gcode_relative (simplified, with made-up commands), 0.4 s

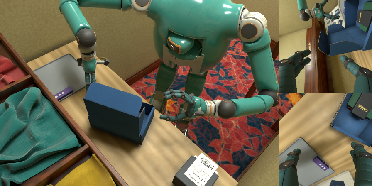R 416 -338 883, 4 -4 -100, 87 49 2, 126, tips 0 -75 145, 12 74 147, -12 74 147. L 488 26 976, 41 -90 12, 32 2 -95, 78, tips 0 48 145, 12 -47 147, -12 -48 147. Base. Camera 997 107 1669, -59 -22 -77, -37 93 2

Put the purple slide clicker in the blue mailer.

T1 G91 G1 X20.7 Y-70.7 Z-19.3 A-0.4 B0.2 C-22.6 S126.1
T2 G91 G1 X0.0 Y0.0 Z0.0 A0.0 B0.0 C0.0 S78.8
